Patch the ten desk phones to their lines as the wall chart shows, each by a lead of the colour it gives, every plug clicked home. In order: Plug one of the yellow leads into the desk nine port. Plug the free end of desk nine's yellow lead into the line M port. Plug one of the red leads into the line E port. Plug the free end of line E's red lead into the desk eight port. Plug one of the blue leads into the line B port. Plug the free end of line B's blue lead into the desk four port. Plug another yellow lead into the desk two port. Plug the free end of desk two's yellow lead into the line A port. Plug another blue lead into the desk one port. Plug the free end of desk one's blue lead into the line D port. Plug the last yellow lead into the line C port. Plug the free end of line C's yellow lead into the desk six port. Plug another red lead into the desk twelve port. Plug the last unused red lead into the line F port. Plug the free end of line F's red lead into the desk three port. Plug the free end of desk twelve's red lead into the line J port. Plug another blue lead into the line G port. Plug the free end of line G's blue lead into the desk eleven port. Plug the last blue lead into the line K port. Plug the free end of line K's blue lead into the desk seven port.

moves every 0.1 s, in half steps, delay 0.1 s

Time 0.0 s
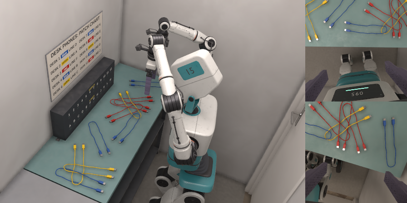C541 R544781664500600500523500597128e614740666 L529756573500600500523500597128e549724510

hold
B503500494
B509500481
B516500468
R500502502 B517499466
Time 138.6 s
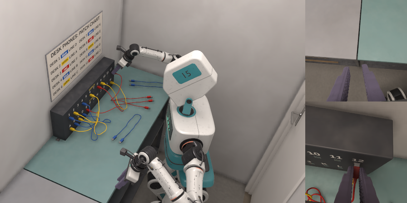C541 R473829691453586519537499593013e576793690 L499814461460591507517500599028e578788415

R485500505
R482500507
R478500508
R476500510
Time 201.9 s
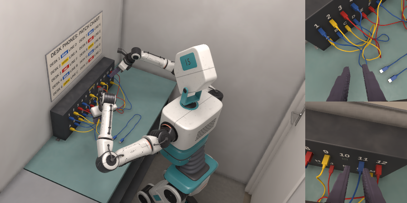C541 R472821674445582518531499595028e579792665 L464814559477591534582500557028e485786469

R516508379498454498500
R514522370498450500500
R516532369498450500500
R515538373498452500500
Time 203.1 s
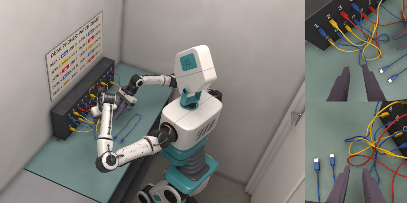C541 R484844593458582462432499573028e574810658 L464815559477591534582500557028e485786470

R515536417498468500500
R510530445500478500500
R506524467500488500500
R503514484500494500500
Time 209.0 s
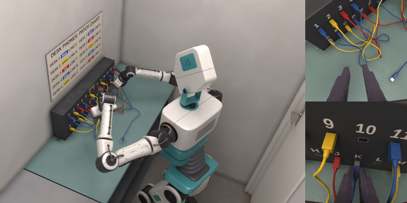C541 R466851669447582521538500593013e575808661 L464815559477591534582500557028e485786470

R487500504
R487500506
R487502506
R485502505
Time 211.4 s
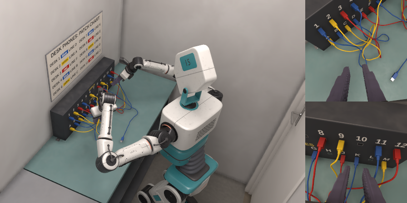C541 R479826662445582519534500594028e584798668 L464815559477591534582499557028e485786469

R518510393500444502500e524516515
R520532384499436504500e519536510
R521542378499432506500
R523542378499432506500
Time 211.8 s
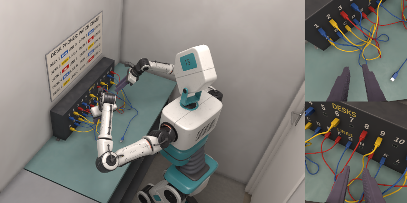C541 R483829639440580495492500600028e588805671 L464815559477591534582499557028e485786469

R523542376497432506500
R525542376495432505500
R527542379495432503500
R528540379497434504500
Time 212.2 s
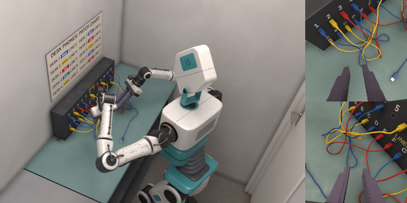C541 R489839612448577464443500582028e586814667 L464815559477591534582499557028e485786469

R530540380495434505500
R531540386495434503500
R529536400495442503500
R524530417496452501500
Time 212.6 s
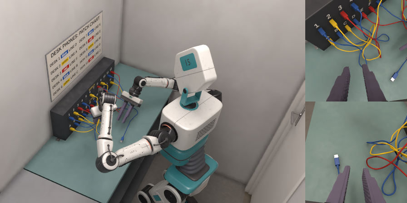C541 R495847586470574440411500545028e578821658 L464815559477591534582500557028e485786470

R519522440498466502500
R513514462498478502500
R506506481498488500500
R501502494500496500500
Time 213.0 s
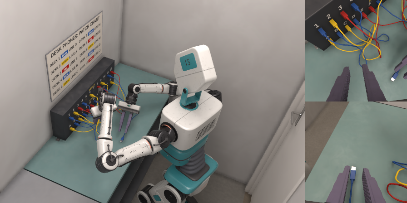C541 R499852574484573433403500523028e573823652 L464815559477591534582500557028e485786470

hold
hold
R500518498e504502503
R501536494500502500500
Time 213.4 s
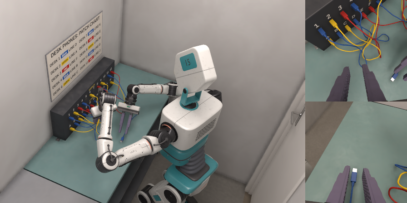C541 R499852574485573433402500522028e574823652 L464815559477591534582500557028e485786469

R501544494
R501540496
R500532498
R500522500
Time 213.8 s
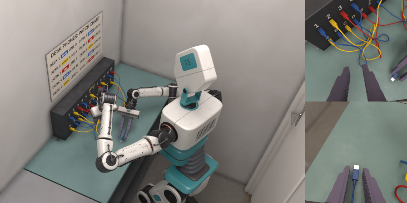C541 R499860573484573433403500523028e575827652 L464815559477591534582499557028e485786469

hold
R500502500
R500500500500500500472
hold
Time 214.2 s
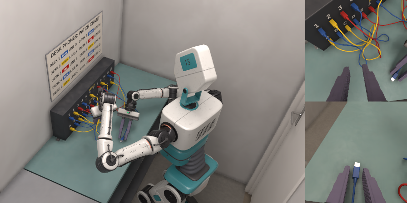C541 R499863573484573433403500523028e575828651 L464815559477591534582499557028e485786469

hold
hold
hold
hold
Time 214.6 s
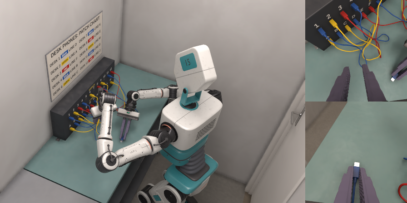C541 R499863573484573433403500523013e575828651 L464815559477591534582499557028e485786469

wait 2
R500478500
R497454504500504500500
R484438521502520500500
R470434543500538500500
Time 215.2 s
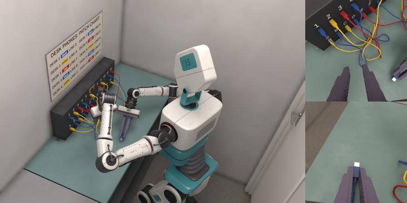C541 R497855575480573435404500530013e575824654 L464815559477591534582499557028e485786469

R456438561498552500500
R448448572500562500500
R447452578500566498500e515462531
R447452580500566498500
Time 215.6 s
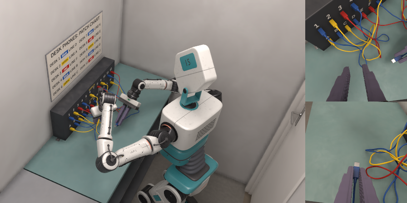C541 R487842590454573450427500568013e579817661 L464815559477591534582499557028e485786469

R448452582500566500500
R450452582500566500500
R450454582500566500500
R452452583500568500500
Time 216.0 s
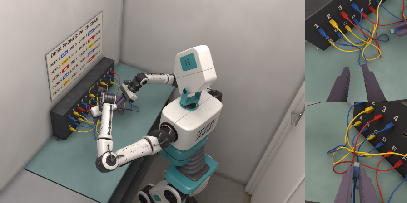C541 R476832608436574478468501595013e577809662 L464814559477591534582500557028e485786470

R454452583500568500500
R456456583500566500500
R458472584500566500500
R459492578500564500500
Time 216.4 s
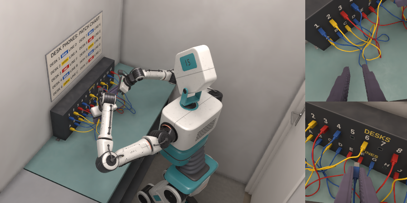C541 R467823625433574508512501599013e572801659 L464815559477591534582500557028e485786470

R459518555502542500500
R457538533502516500500e480504474
R462532519e485504481
R469516513e487500483
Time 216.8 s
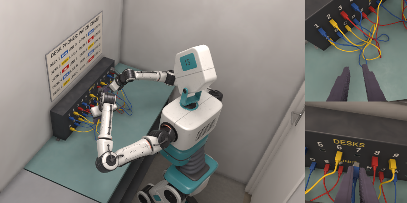C541 R457828636437574525537500593013e565798650 L464815559477591534582500557028e485786469

R483506505
hold
R500500500
hold
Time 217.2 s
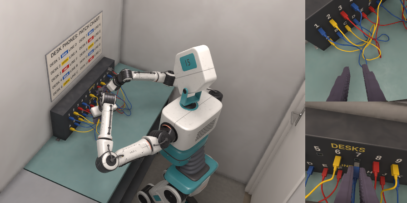C541 R455828637437574525537500593013e564798648 L464815559477591534582500557028e485786470

hold
R498500500
R494502501
R491500502
R489500504
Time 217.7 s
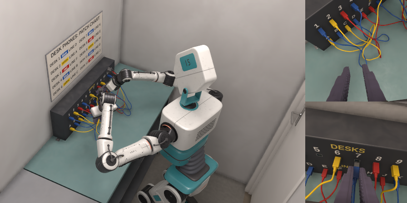C541 R454829637437574525537500593013e564798648 L464815559477591534582500557028e485786470

R489500502
R489500502
R489500504
R487500506
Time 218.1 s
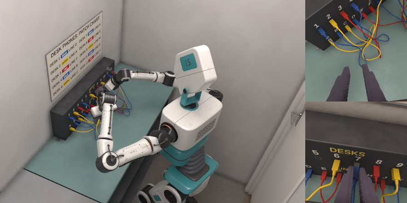C541 R452828638438574524537500593013e563797646 L464814559477591534582500557028e485786470

R484500507
R484500507
R482500507
R480500509
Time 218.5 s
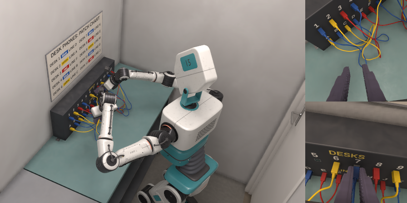C541 R450828638438575524537500593013e561797644 L464814559477591534582500557028e485786470

R480500509
R480500509
hold
hold
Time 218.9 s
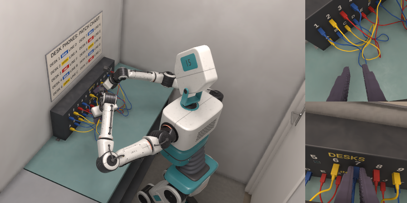C541 R450828638439576524537500593013e560796642 L464814559477591534582500557028e485786470

R491502504503500507510
R500502502503500507515
R502500500
hold
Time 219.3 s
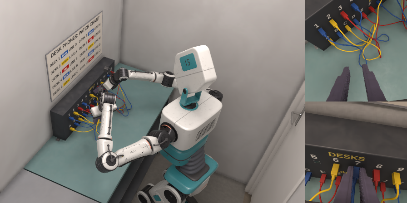C541 R450828639438574525537500593028e561797644 L463815559477591534582499557028e485786470

hold
R502498500
R513484496
R528466493
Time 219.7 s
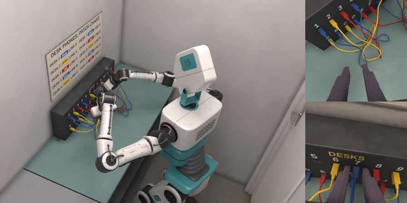C541 R451827638437574525537500593028e562797646 L464815559477591534582499557028e485786470

R553456498498500498500
R575460510497502495500e537486552
R593474525497504493500e550494562
R605488538498504491500e561502568
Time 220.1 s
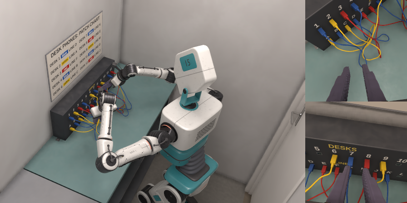C541 R467819640439575525538501592028e570795656 L464815559477591534582499557028e485786470

R610496543498504491500e567506567
R612498545496504491500
R612500543496506489500
R610498545496506489500
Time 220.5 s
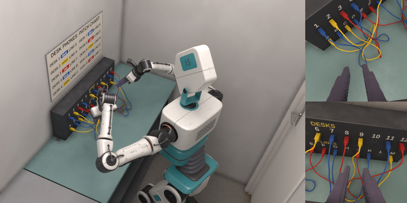C541 R488818648443578525541501591028e582796667 L464815559477591534582499557028e485786469

R610498543496504489500
R610498543496504491500
R610498545496504491500e585498534
R610498545496504489500e596484532
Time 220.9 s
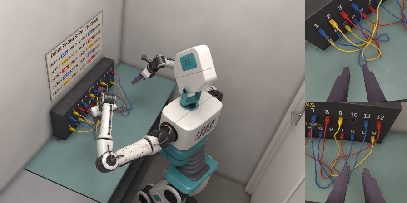C541 R515817659449582524544501590028e604798679 L464815559477591534582499557028e485786469

R612498543496506489500e605480528
R612498543496506491500e605486517
R610496543496504491500
R610496543496504491500
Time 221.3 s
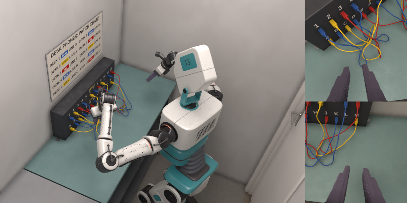C541 R539816668454586524547500588028e627796683 L464814559477591534582499557028e485786469

R612496543496504491500
R612496543496504491500
R610498545496506491500
R608498542496506491500
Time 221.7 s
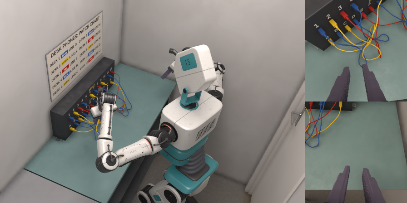C541 R561815676459588523550500587028e646796681 L464815559477591534582499557028e485786469

R595496536496504491500
R580496531497502493500
R557498523497502495500
R538500515499502496500
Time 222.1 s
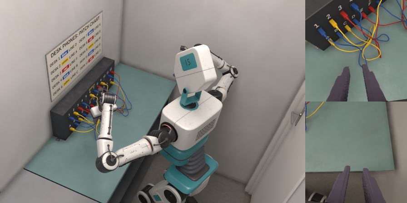C541 R581814684464591521552501586028e668795672 L464815559477591534582499557028e485786469

R519500508
hold
hold
hold
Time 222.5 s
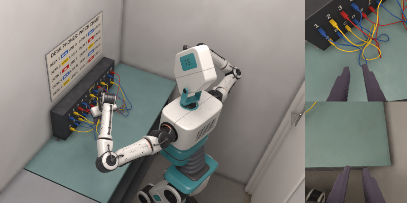C541 R584814685465591521552500585028e670794671 L464815559477591534582499557028e485786469

hold
hold
hold
hold
